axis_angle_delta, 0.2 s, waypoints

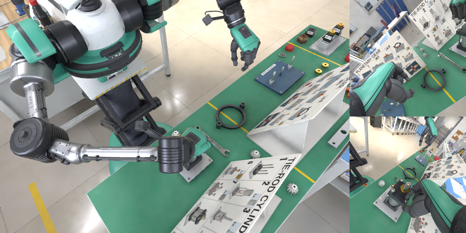R 517 -28 152, -15 -3 -99, -18 98 0, 5, tips 15 33 124, 15 62 126, 6 43 72, -10 40 64, -21 39 58. L 421 319 212, 1 0 -100, -100 9 -1, 11, tips 15 -28 124, 15 -65 125, 6 -43 74, -10 -40 66, -22 -39 59. Base. Camera 756 -223 733, -50 34 -80, 65 76 -8

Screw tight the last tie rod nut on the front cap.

right position: 0.0 0.1 -0.1; gripper: 0.2; thumb: 0.0 0.5 0.0; index: -0.1 0.2 -0.1; middle: 0.0 0.0 0.2; ring: 0.0 0.0 0.2; little: 0.0 0.0 0.2
left position: 0.0 0.0 0.0; thumb: 0.0 0.0 0.0; index: 0.0 0.0 0.0; middle: 0.0 0.0 -0.1; ring: 0.0 0.0 0.0; little: 0.0 0.0 0.0
base: 0.0 0.0 0.0
